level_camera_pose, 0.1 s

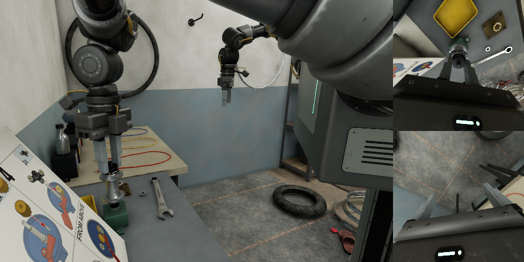R 145 138 1045, 0 100 0, -29 0 -96, 110. L -190 197 446, 0 100 0, 41 0 91, 27. Camera 1146, 0 26 97, 100 -1 0
R536534511500600500471500404110 L453549361500600500541500591027

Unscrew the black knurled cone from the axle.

L453549361500600500490500600024
